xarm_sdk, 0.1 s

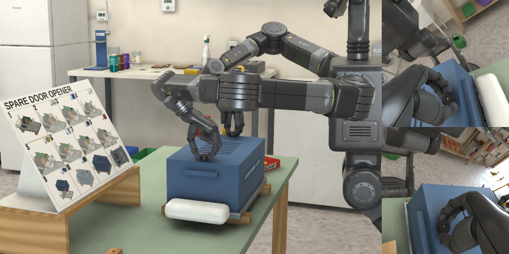R 390 -82 198, 0 0 -100, -69 72 0, 17, tips 9 31 123, 25 62 124, 6 65 125, -10 43 56, -22 42 51. L 420 217 199, 0 -1 -100, 98 18 0, 17, tips 21 -31 123, 23 -65 125, 5 -61 124, -10 -43 56, -22 -41 51. Base. Camera 75 1726 630, 24 -95 -22, -97 -25 0
right.set_servo_cartesian([390.1, -82.0, 197.8, -179.9, -0.1, -136.3])
right.set_gripper_position(152)
right.move_thumb(9.0, 30.9, 122.9)
right.move_index(24.8, 61.6, 124.2)
right.move_middle(6.0, 64.6, 124.7)
right.move_ring(-10.1, 43.4, 55.6)
right.move_little(-22.1, 42.3, 50.7)
left.set_servo_cartesian([420.2, 217.2, 198.7, -179.8, 0.3, 100.3])
left.set_gripper_position(152)
left.move_thumb(20.9, -30.9, 123.5)
left.move_index(23.2, -64.8, 125.1)
left.move_middle(4.8, -61.3, 123.7)
left.move_ring(-10.2, -43.3, 55.8)
left.move_little(-21.8, -41.4, 51.0)
base.move(0.0, 0.0, 0.0)

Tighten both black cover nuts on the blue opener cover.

right.set_servo_cartesian([390.2, -81.2, 198.8, -179.9, -0.1, -136.3])
right.set_gripper_position(29)
right.move_thumb(11.4, 34.8, 122.0)
right.move_index(23.9, 59.7, 123.3)
right.move_middle(6.0, 62.4, 123.6)
right.move_ring(-10.3, 43.7, 55.4)
right.move_little(-21.5, 41.9, 51.1)
left.set_servo_cartesian([419.3, 217.5, 199.6, -179.7, 0.1, 100.0])
left.set_gripper_position(29)
left.move_thumb(18.9, -34.9, 122.6)
left.move_index(23.2, -62.9, 124.1)
left.move_middle(4.9, -60.5, 122.9)
left.move_ring(-10.4, -42.7, 55.9)
left.move_little(-21.3, -41.1, 51.2)
base.move(-0.1, 0.0, 0.0)
